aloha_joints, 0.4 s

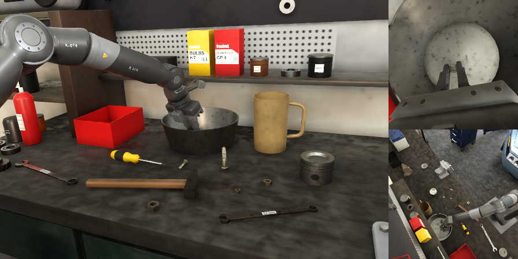R joints -91 50 -25 68 28 39 166, 231 798 918, 11 45 -89, 97 -26 -1, 18. Camera 659 -138 1279, -39 86 -33, 92 40 -5
[-1.586, 0.872, -0.432, 1.184, 0.482, 0.689, 2.904, 0.16]

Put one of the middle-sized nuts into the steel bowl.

[-1.607, 0.943, -0.473, 1.138, 0.547, 0.674, 2.885, 0.31]
